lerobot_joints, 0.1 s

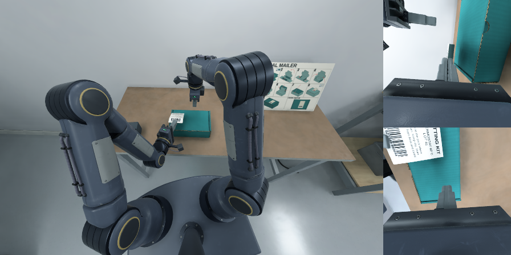R joints -36 41 -38 82 4 66 -70, 524 -147 172, 0 0 -100, 96 -28 0, 0. L joints -24 50 -1 139 -2 -79 -105, 446 -20 140, 85 -50 -18, -18 5 -98, 0. Torso joints 545. Base. Head -13 56. Camera 42 -16 686, 54 -13 -83, -23 -97 0
{"right_j1.pos": -36.4, "right_j2.pos": 40.6, "right_j3.pos": -37.7, "right_j4.pos": 81.7, "right_j5.pos": 4.0, "right_j6.pos": 66.3, "right_j7.pos": -69.7, "right_grip.pos": 0, "left_j1.pos": -24.5, "left_j2.pos": 49.8, "left_j3.pos": -0.9, "left_j4.pos": 138.7, "left_j5.pos": -1.9, "left_j6.pos": -79.0, "left_j7.pos": -105.1, "left_grip.pos": 0, "t1.pos": 545.0, "forward.pos": 0.0, "left.pos": 0.0, "turn_left.pos": 0.0, "pan.pos": -13.2, "tilt.pos": 56.1}

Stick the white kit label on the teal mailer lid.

{"right_j1.pos": -36.4, "right_j2.pos": 40.6, "right_j3.pos": -37.7, "right_j4.pos": 81.7, "right_j5.pos": 4.0, "right_j6.pos": 66.3, "right_j7.pos": -69.8, "right_grip.pos": 0, "left_j1.pos": -30.9, "left_j2.pos": 53.3, "left_j3.pos": 3.0, "left_j4.pos": 133.3, "left_j5.pos": 6.8, "left_j6.pos": -76.9, "left_j7.pos": -107.1, "left_grip.pos": 0, "t1.pos": 545.0, "forward.pos": 0.0, "left.pos": 0.0, "turn_left.pos": 0.0, "pan.pos": -13.2, "tilt.pos": 56.1}
